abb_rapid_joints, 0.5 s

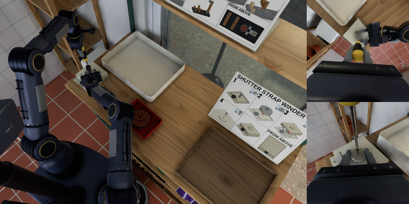R joints -35 95 28 50 46 -19 91, 544 405 53, 55 68 -49, 78 -63 0, 44. L joints 2 36 -23 63 -6 76 103, 546 405 232, 0 0 -100, -85 -53 0, 28. Torso joints 572. Base. Camera 72 -339 1157, 40 25 -88, 53 -85 0
T_ROB_R: MoveAbsJ [-34.8,95.1,28.3,50.1,46.5,-18.6,91.1], vmax, fine, tool0;
T_ROB_R: g_MoveTo 44.1;
T_ROB_L: MoveAbsJ [2.0,35.5,-23.1,63.0,-5.8,76.3,102.7], vmax, fine, tool0;
T_ROB_L: g_MoveTo 28.5;
Set_torso [571.8];
Set_base [0.0,0.0,0.0];

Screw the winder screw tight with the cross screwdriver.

T_ROB_R: MoveAbsJ [-34.9,95.2,27.9,50.0,47.1,-18.6,90.7], vmax, fine, tool0;
T_ROB_R: g_MoveTo 34.4;
T_ROB_L: MoveAbsJ [2.4,36.2,-23.1,63.2,-5.7,75.7,102.6], vmax, fine, tool0;
T_ROB_L: g_MoveTo 0.0;
Set_base [0.1,0.0,0.0];
